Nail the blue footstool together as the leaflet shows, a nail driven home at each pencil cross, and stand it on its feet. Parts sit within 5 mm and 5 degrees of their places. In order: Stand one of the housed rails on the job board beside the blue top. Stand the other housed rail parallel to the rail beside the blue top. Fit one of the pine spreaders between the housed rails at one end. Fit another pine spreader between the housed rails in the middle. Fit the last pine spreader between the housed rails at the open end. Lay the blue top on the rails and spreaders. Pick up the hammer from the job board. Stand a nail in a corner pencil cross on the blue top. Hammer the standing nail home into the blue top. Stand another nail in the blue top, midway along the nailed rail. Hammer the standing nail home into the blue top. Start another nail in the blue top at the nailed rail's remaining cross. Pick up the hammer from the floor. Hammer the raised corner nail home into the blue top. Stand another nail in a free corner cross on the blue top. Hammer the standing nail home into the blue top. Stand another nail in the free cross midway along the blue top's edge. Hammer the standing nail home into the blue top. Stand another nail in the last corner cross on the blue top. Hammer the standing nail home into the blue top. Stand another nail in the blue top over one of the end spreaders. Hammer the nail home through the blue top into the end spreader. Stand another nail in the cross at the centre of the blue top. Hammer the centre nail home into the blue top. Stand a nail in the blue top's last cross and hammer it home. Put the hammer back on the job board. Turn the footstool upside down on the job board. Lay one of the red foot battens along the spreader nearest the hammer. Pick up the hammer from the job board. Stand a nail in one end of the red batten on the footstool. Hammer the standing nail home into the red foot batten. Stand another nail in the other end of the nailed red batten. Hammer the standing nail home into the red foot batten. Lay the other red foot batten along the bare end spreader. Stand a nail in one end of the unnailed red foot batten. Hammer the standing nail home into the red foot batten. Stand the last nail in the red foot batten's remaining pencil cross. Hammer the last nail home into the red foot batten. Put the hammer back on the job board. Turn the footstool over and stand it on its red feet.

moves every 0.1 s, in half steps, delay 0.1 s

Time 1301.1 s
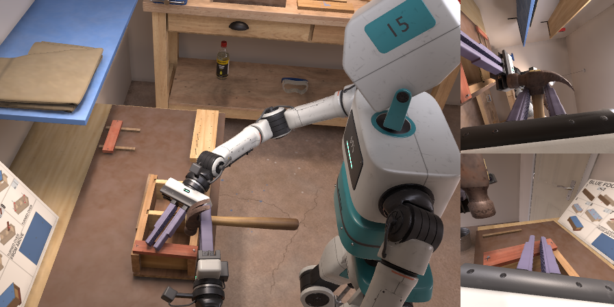C542 R467755443449533421416500554014e551739553 L498734447491486599495401486031e577751366

L497548503492500488500e505496494
L510356480525498540500e497502503
L507330477537500543500e492506509
L506442494511502513500e492498502
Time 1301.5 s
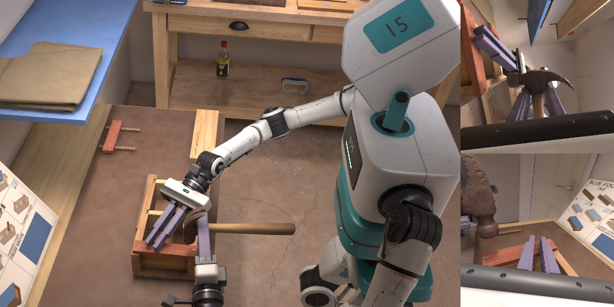C542 R467755443449533421416500554014e551739553 L498722446492477597505403478031e576751367

L491634518474500464500e510498493
L485730526453498439500e508494491
L499546503494500489500e506500498
L510356480528500542500e496504508
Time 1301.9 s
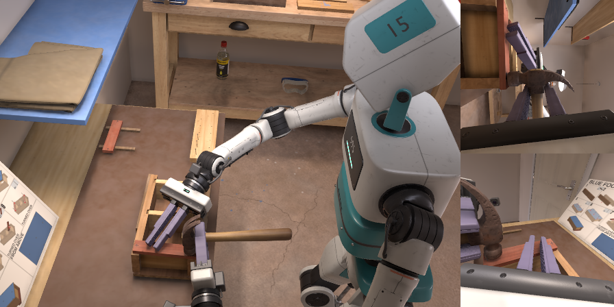C542 R467755443449533421416500554014e551739553 L498743448490492599487401491031e578750366

L507330477535500544500e491508511
L508442493509500516500e494500502
L493634517476500466500e512498490
L483730526455500439500
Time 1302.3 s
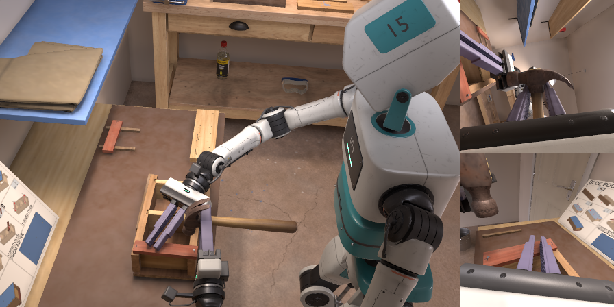C542 R467755443449533421416500554014e551740553 L498734447490486599495401485030e577750366

L497548503492500488500
L511362482522498541500e498500501
L507372483509500535500e494478481
L508490498468500506500
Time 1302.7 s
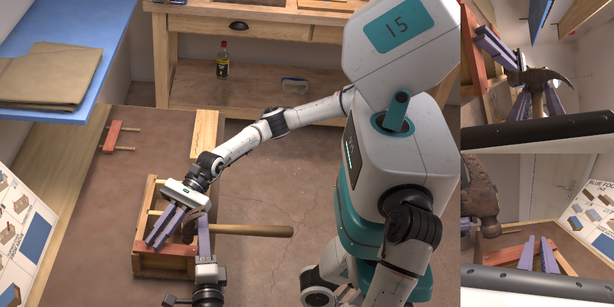C542 R467755443449533421416500554014e551739553 L498726446491486599502401486030e577748364

L503542501469498495500
L497518499
L500500500
hold
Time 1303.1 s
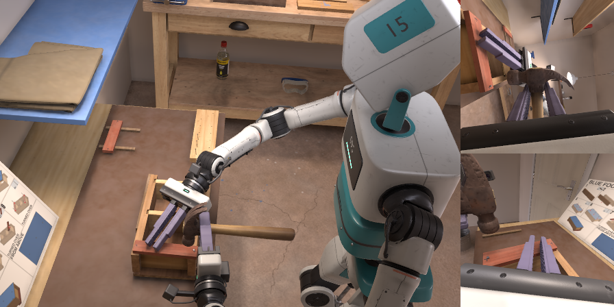C542 R467755443449533421416500554014e551739553 L499732446490500600500400500030e577744361

L504494501500500506500
L518480498496500547500
L535466497491500591500
L537466499490500608500
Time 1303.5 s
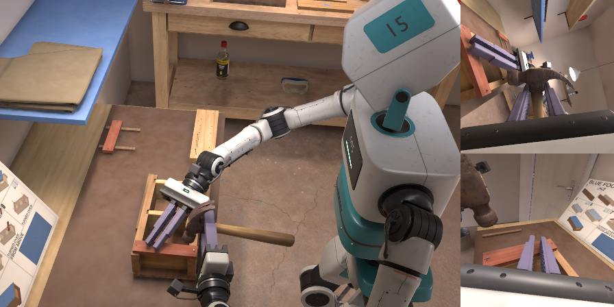C542 R467755443449533421416500554014e551739553 L503728446490500600535406504030e580746361

L529474499489502611500e515524514
L521480500490502612500e508524518
L519482500491502604500
L510488499495500564500
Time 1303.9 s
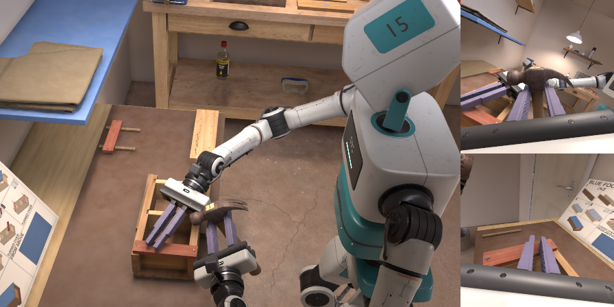C542 R467755443449533421416500554014e551739553 L508723446491500600592463509030e582752365

L502496499498500521511
L498498501501500502500
hold
L500498500
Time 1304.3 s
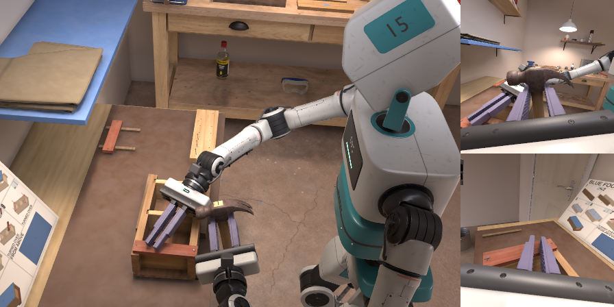C542 R467755443449533421416500554014e551739553 L509723446491501600596472509042e582753366

L499498498502500499460
L500500500500500500460
L500498500500500500460
hold
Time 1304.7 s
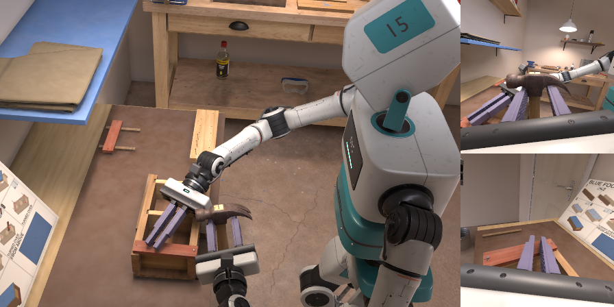C542 R467755443449533421416500554014e551739553 L509723446491501600596472509042e583753365

hold
L498498501500500500467
hold
hold
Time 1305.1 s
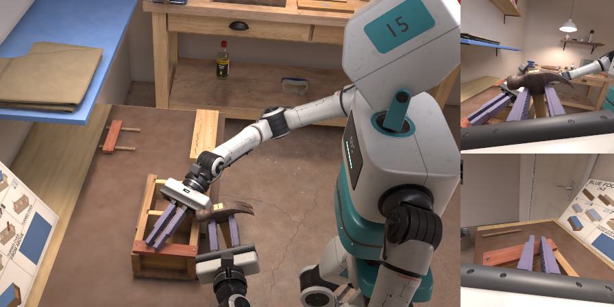C542 R467755443449533421416500554014e551739553 L509723446491501600596472509031e582752365

L498500501501500491500
L492506501506500452500
L484514501510500411500
L477518501510500392500e492470475
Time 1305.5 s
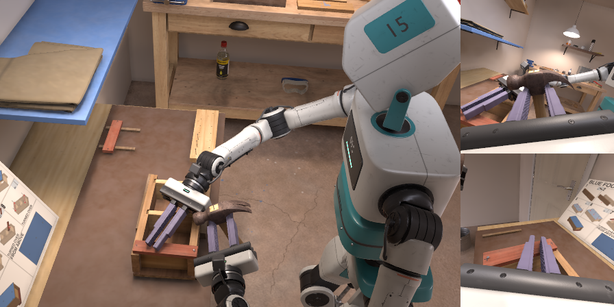C542 R467755443449533421416500554014e551739553 L507725446491500600580440507031e582750364

L475520500510500388500e488468475
L466526500510498388500
L458532501509498396500
L471522501505500437500
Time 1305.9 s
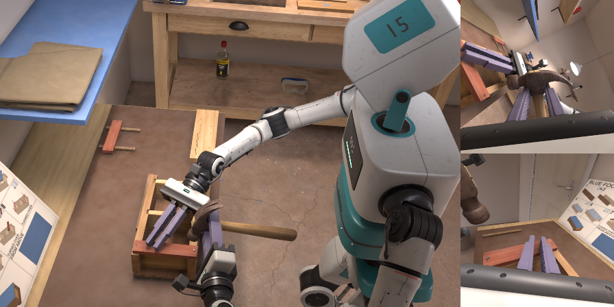C542 R467755443449533421416500554014e551740553 L500731446491500600509400501031e577745360

L490506501502500479500
hold
L502498499
hold
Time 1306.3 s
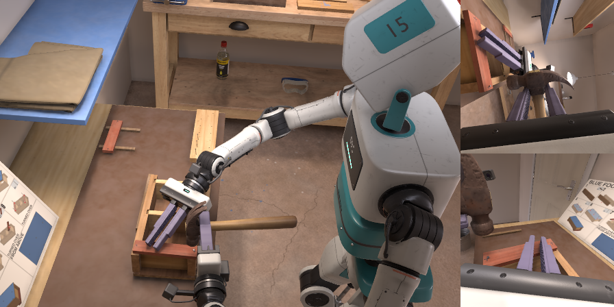C542 R467755443449533421416500554014e551739553 L499732446491500600500400500031e577744361

hold
L501456497532502515500
L502422493558504526500
L499444492543502518500
L496502499511500501500
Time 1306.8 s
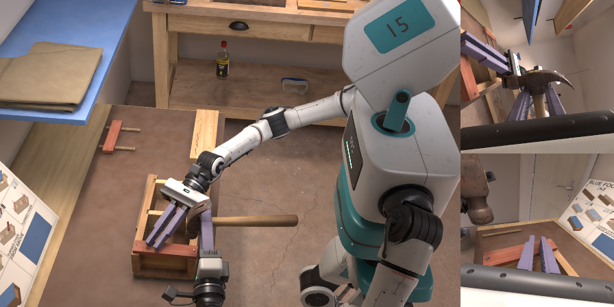C542 R467755443449533421416500554014e551739553 L499722445494474596511404475031e576753369

L489642518473500462500e514494485
L486730528453500437500e513490481
L497550503491500486500e507500496
L507358481528498542500e494504508
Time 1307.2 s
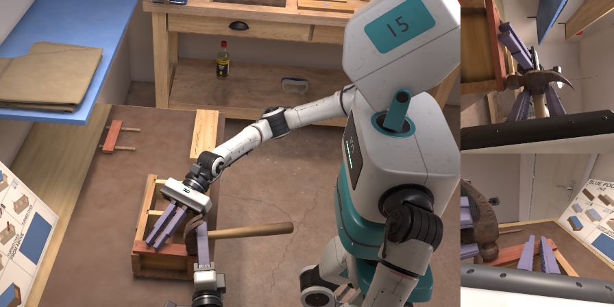C542 R468755443449533421416499554014e551739553 L497743448490489599491401488031e578752367

L506332479537500543500
L508442493509500514500
L492634515474500464500
L485730526455500439500
